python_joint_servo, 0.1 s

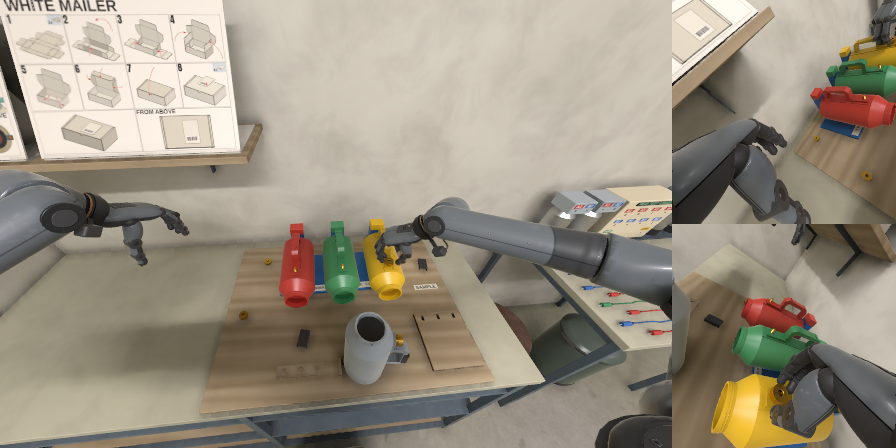R joints 52 76 -64 110 96 -42 -25, 560 -209 196, 1 -2 -100, 48 88 -1, 27, tips 16 26 122, 26 71 125, 6 69 125, -13 40 60. L joints 5 86 0 118 86 -60 5, 538 364 338, 0 0 -100, -91 42 0, 87, tips 17 5 123, 28 -98 125, 6 -99 125, -17 -99 121. Torso joints 781. Base. Head -5 41. Camera 133 -7 724, 75 -6 -66, -9 -100 0
right.servo_j([0.902, 1.330, -1.117, 1.912, 1.674, -0.735, -0.429])
right.gripper.move(0.027)
right.move_thumb(0.016, 0.026, 0.122)
right.move_index(0.026, 0.071, 0.125)
right.move_middle(0.006, 0.069, 0.125)
right.move_ring(-0.013, 0.040, 0.060)
left.servo_j([0.093, 1.504, 0.008, 2.059, 1.497, -1.043, 0.090])
left.gripper.move(0.087)
left.move_thumb(0.017, 0.005, 0.123)
left.move_index(0.028, -0.098, 0.125)
left.move_middle(0.006, -0.099, 0.125)
left.move_ring(-0.017, -0.099, 0.121)
torso.move(0.781)
base.move(0.000, 0.000, 0.000)
head.move(-0.086, 0.721)

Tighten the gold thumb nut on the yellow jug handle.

right.servo_j([0.923, 1.226, -1.044, 1.734, 1.926, -0.976, -0.930])
right.move_thumb(0.016, 0.025, 0.123)
right.move_index(0.026, 0.069, 0.125)
right.move_ring(-0.013, 0.040, 0.065)
left.servo_j([0.096, 1.503, 0.005, 2.057, 1.497, -1.043, 0.089])
left.move_thumb(0.017, 0.006, 0.124)
left.move_index(0.028, -0.099, 0.125)
left.move_middle(0.006, -0.098, 0.125)
head.move(-0.085, 0.721)
